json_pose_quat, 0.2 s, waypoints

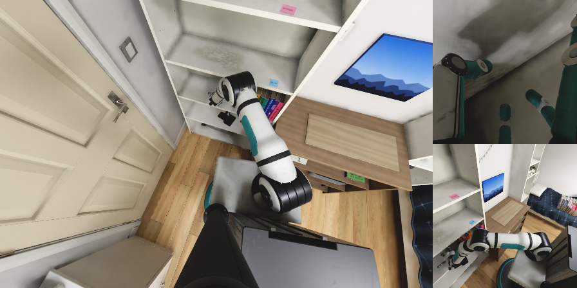R 769 259 16, 78 -13 -61, 60 -11 79, 66, tips 0 -41 146, 113 -37 129, 24 34 146, -24 34 146, -102 -34 138. Base. Camera -1 200 904, 36 5 -93, 16 -99 0
{"arm": {"position": [0.769, 0.259, 0.016], "rotation": [0.333, 0.689, 0.577, 0.286], "gripper": 0.066, "thumb": [0.000, -0.041, 0.146], "index": [0.113, -0.037, 0.129], "middle": [0.024, 0.034, 0.146], "ring": [-0.024, 0.034, 0.146], "little": [-0.102, -0.034, 0.138]}, "base": [0.000, 0.000, 0.000]}

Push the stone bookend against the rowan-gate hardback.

{"arm": {"position": [0.767, 0.247, 0.015], "rotation": [0.335, 0.691, 0.575, 0.281], "thumb": [0.000, -0.042, 0.146], "index": [0.113, -0.036, 0.129], "middle": [0.024, 0.033, 0.146], "ring": [-0.025, 0.033, 0.146], "little": [-0.125, -0.038, 0.115]}}
